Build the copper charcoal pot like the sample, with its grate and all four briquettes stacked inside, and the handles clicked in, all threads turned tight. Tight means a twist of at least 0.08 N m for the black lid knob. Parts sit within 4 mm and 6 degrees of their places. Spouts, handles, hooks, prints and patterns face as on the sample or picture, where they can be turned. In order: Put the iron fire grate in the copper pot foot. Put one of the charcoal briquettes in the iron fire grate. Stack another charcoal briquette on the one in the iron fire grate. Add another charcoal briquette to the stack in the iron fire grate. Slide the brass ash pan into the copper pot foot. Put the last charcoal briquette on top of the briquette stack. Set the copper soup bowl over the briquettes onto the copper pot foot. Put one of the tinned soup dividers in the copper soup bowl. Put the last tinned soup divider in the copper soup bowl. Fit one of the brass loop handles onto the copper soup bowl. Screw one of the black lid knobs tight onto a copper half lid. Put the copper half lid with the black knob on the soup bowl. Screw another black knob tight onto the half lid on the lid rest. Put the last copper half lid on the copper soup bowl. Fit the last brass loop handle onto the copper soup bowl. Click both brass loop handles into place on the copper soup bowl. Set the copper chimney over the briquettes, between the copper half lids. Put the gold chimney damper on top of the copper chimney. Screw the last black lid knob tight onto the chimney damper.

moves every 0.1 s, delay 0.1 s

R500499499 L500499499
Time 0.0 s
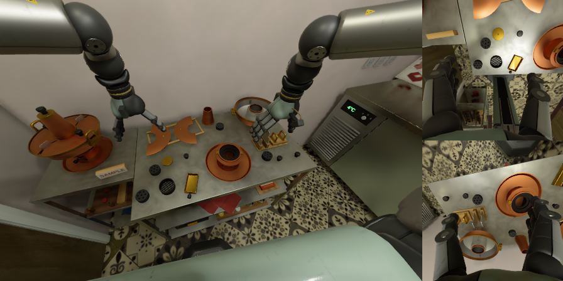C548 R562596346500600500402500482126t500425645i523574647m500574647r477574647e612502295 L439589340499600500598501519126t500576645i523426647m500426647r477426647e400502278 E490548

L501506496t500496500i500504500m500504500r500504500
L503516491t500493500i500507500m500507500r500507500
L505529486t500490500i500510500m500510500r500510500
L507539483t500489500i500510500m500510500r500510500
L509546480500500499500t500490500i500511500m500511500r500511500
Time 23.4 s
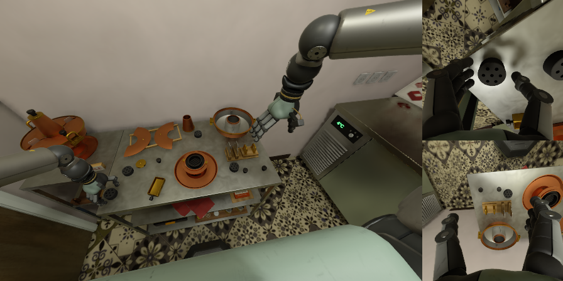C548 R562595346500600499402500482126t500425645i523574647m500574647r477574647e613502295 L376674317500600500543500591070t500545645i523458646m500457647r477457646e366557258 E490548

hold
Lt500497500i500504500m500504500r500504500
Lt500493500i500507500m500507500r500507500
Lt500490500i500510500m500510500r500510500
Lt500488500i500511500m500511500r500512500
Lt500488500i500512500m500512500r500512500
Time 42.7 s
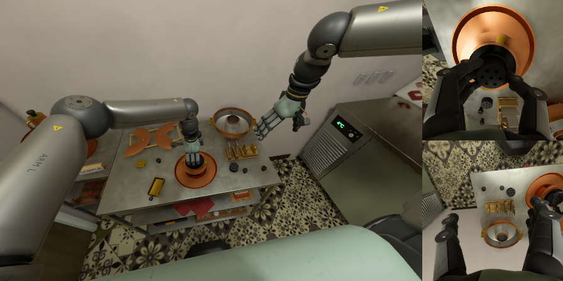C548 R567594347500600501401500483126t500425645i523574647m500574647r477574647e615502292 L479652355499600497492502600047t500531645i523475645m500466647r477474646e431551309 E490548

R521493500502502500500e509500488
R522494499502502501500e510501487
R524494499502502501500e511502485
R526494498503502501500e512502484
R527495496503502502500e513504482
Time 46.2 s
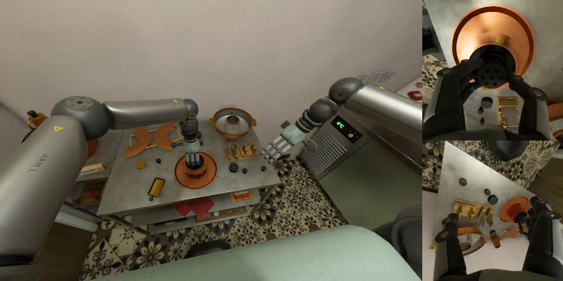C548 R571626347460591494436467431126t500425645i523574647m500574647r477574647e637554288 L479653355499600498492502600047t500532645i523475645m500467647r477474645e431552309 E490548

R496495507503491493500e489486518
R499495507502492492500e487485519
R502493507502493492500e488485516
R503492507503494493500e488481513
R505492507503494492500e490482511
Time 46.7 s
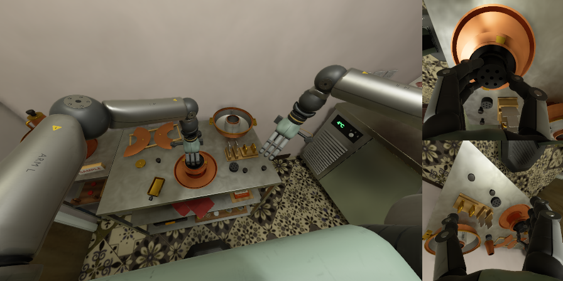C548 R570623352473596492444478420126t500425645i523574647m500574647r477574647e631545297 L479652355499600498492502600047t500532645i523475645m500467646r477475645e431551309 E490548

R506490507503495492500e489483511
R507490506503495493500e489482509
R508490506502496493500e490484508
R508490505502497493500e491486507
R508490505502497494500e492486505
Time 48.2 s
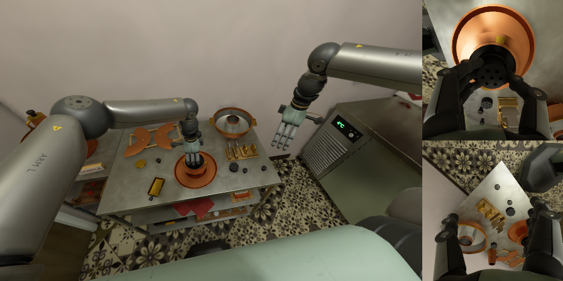C548 R581613360500600499453499412126t500425645i523574647m500574647r477574647e623528301 L479652355499600497492502600047t500532645i523475645m500467646r477475645e431551309 E490548

hold
Rt500501500i500499500m500499500r500499500 Lt500490498i500501500m500510498r500503499
Rt500505500i500495500m500495500r500495500 Lt500496500m500504500r500501500
R498500498t500508500i500492500m500492500r500492500 Lt500501500i500499500m500499500r500499500
R492506498501503500500t500510500i500490500m500490500r500490500 L499499498501500500500
R484515498501507500500t500510500i500490500m500490500r500490500 Lt500501500m500499500r500499500
R476525497500511500500t500508500i500490500m500490500r500490500 Lt500501500i500498500r500499500
R469531497500513500500t500507499i500489499m500489499r500489499 Lt500503500i500497500m500498500r500497500
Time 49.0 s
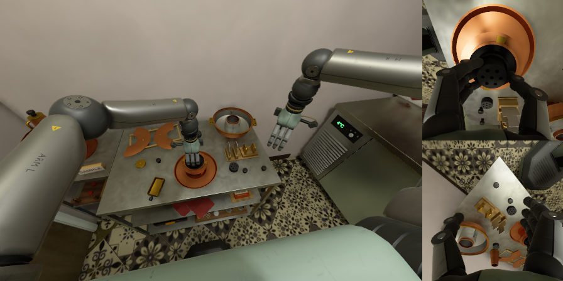C548 R575620360500600500445500416104t500437646i523559647m500559647r477559647e620530305 L479652355499600498492502600051t500534645i523474646m500465647r477473645e430551309 E490548

R465535497500515500500t500506499i500489499m500489499r500489499 Lt500507500i500491501m500494500r500492501
R464537497500516500500t500506500i500489500m500489500r500489500e478513524 L499498499t500508500i500488501m500492500r500489501
R464537496500516500500t500507499i500495500m500495500r500495500e477513523 L499489499t500506500i500489501m500494500r500490501
R464537496501516500500t500508499i500494500m500494500r500494500e475516523 L497479498m500498500
R464537496501517501500t500509500e474520522 L485476493500499500500m500501500
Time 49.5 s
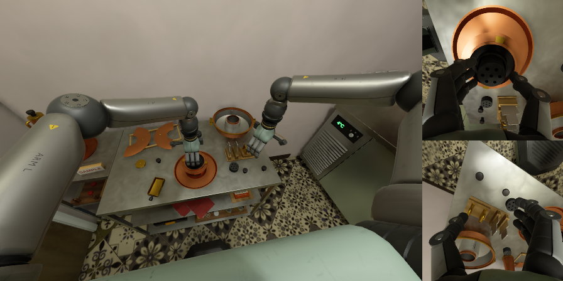C548 R559638358501600500425500433085t500445645i523547647m500547647r477547647e612535314 L479649355499600498491502600065t500541645i523463647m500458647r477462647e430550309 E490548

R464537497500516501500t500504500i500499500m500499500r500499500 L471478488i500498500m500502500e473482493
R465536497500516500500t500508500i500494500m500494500r500494500 L458483484500498500500r500499500e462478488
R466535497500515500500t500499500i500499500m500499500r500499500 L452488482500497499500e459482485
R470531496501513500500t500502500i500499500m500499500r500499500 L451491481500497499500
R476526497501511501500t500502500i500499500m500499500r500499500 L451491481500497500500
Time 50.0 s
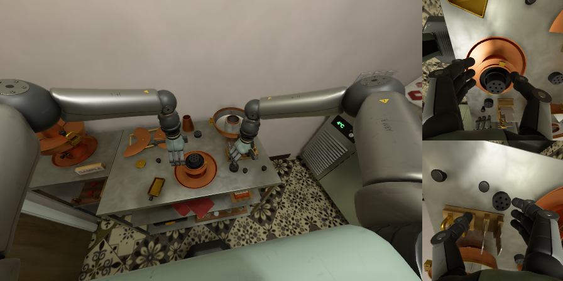C548 R540658357501600500409500458073t500452645i523542646m500542646r477542646e597546325 L461640348499600499488501599064t500541645i523460647m500460647r477460647e414540303 E490548

R486521498500507501500t500517499i500492500m500492500r500492500 L452491481500498500500
R495517499t500501500i500501500m500501500r500501500 L452490482500498500500
R499509498t500502500i500501500m500501500r500501500 L452491482500497500500
R501503499501500500500t500495500i500504500m500504500r500504500 L452491481500497500500
L452491482500498500500e470494471
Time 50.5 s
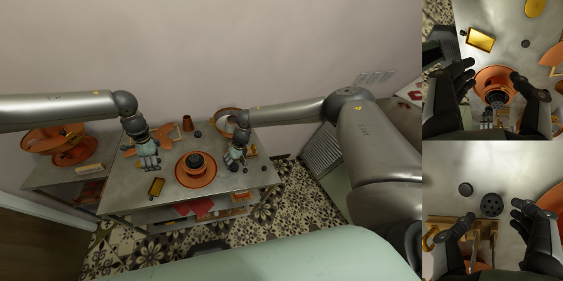C548 R535667357500600500406500466067t500457645i523542646m500542646r477542646e590554328 L432635337500600500483500598064t500541645i523460647m500460647r477460647e387536285 E490548

Rt500498500 L452491482500498500500
L454491483500497500500
L456491483
L460492485500498501500
L467493488
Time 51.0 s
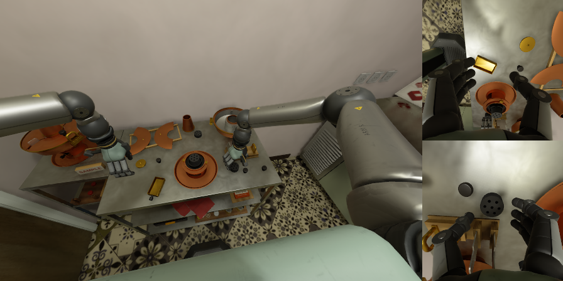C548 R535667357500600501406500466069t500456645i523542646m500542646r477542646e591554328 L410631329500600500479500598064t500541645i523460647m500460647r477460647e375535271 E490548

L476495490500498500500
R501499499 L483496493
L491498496
L498499498500500501500
L501499499
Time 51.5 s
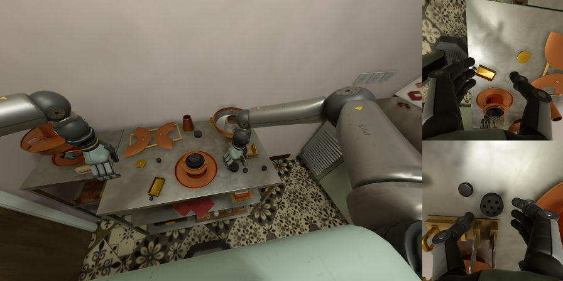C548 R536667357500600501406500466069t500456645i523542646m500542646r477542646e591554328 L400629325501600500477500597064t500541645i523460647m500460647r477460647e370535262 E490548

hold
hold
hold
R501499498
L502499499
hold
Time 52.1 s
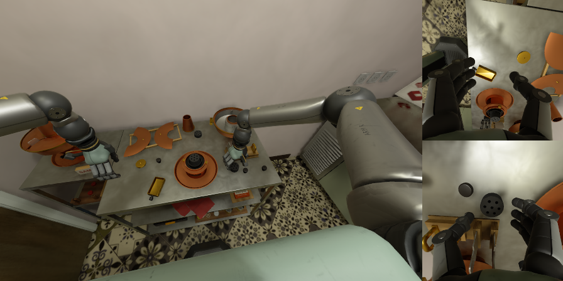C548 R536667357500600501406500466069t500456645i523542646m500542646r477542646e591554328 L400629325500600500477500597064t500541645i523460647m500460647r477460647e370535262 E490548

R501499499
hold
hold
R501509499
R502519499
R503522498
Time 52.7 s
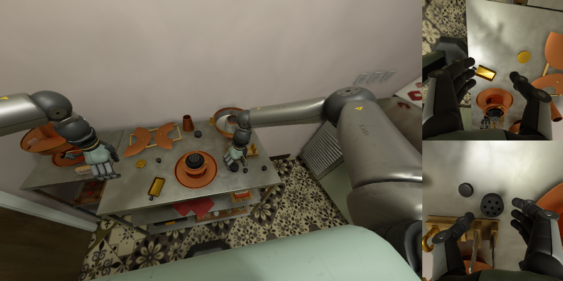C548 R536670357500600500406500466069t500456645i523543646m500543646r477542646e590556328 L400629325500600500477500597064t500541645i523460647m500460647r477460647e370535262 E490548

R502518498
R501509499
hold
R501499499
hold
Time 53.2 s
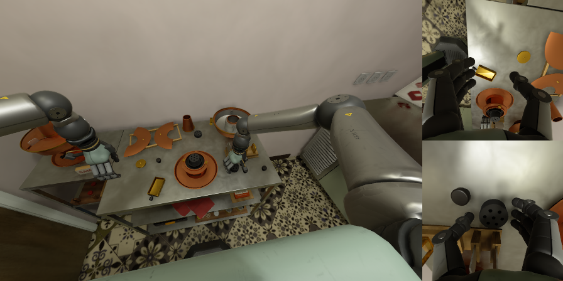C548 R536676356500600500406500466069t500455645i523543646m500543646r477542646e589560328 L400629325500600500477500597064t500541645i523460647m500460647r477460647e370535262 E490548

Rt500502500i500498500m500498500r500498500
Rt500505500i500495500m500495500r500495500
Rt500509500i500491500m500491500r500491500
Rt500511500i500489500m500489500r500489500
Rt500512500i500488500m500488500r500488500
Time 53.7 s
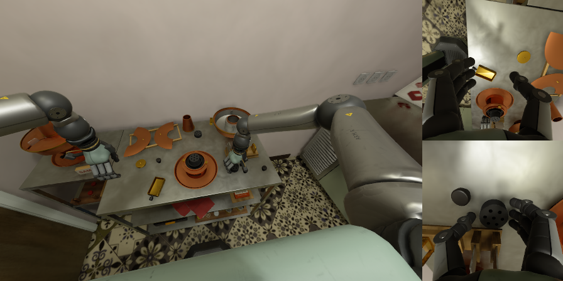C548 R536676356500600501406500466056t500462645i523535646m500535646r477535646e590560328 L400629325500600500477500597064t500541645i523460647m500460647r477460647e370535262 E490548

Rt500512500i500488500m500488500r500488500
Rt500501500i500501500m500499500r500501500
Rt500505499i500501500m500497499r500501500
Rt500510497i500500499m500494498r500500499
Rt500512497i500497499m500493498r500497499
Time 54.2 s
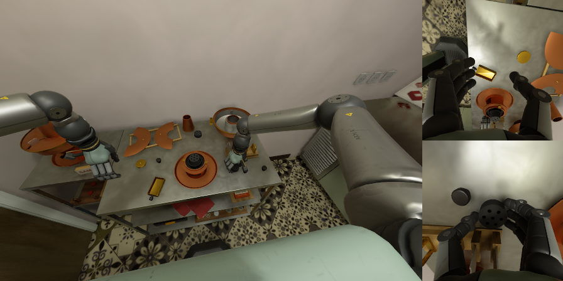C548 R536676356500600501406500466048t500467645i523529646m500533647r477529646e590560328 L400629325500600500477500597064t500541645i523460647m500460647r477460647e370535262 E490548

Rt500513497i500494499m500489498r500494499
Rm500487498r500494499
Rm500486497
Rt500512497i500497499m500485497
hold
R500497499
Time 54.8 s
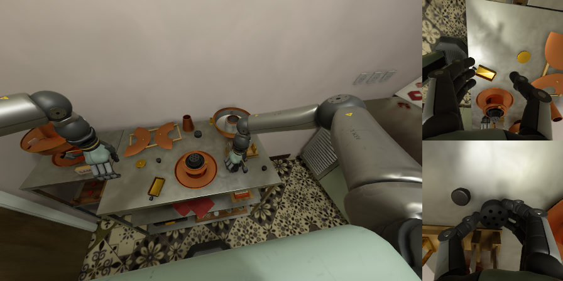C548 R536676356500600501406500466047t500469644i523523645m500534647r477527646e590560328 L400629325500600500477500597064t500541645i523460647m500460647r477460647e370535262 E490548

R500488499
R498475499e499484502
R491463499
R482457498
R469461498
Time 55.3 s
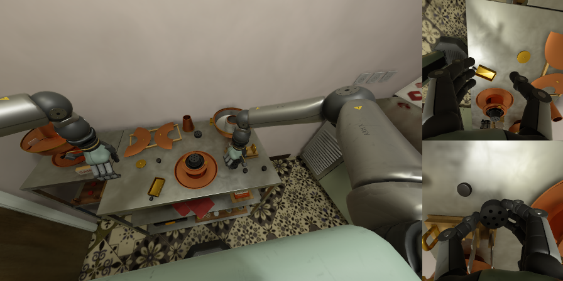C548 R532662356500600501406500466047t500469644i523523645m500534647r477527646e590552328 L400630325500600500477500597064t500541645i523460647m500460647r477460647e370536262 E490548

R458466498
R454471498
R453472498e460486508
R452472497
R453473497
